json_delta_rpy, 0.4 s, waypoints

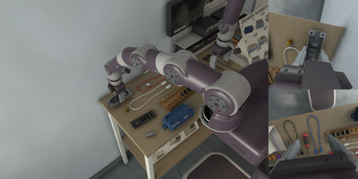R 339 -191 154, -1 0 -100, 0 100 0, 94. L 595 288 34, 1 0 -100, 100 0 1, 46. Base. Camera -156 618 940, 60 -34 -73, -59 -80 -11

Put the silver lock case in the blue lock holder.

{"right": {"position": {"x": -0.5, "y": -0.3, "z": 0.2}}, "left": {"position": {"x": -20.4, "y": -14.2, "z": 60.0}, "rotation": {"roll": 0.0, "pitch": 0.1, "yaw": 0.0}, "grip": 0.38}}
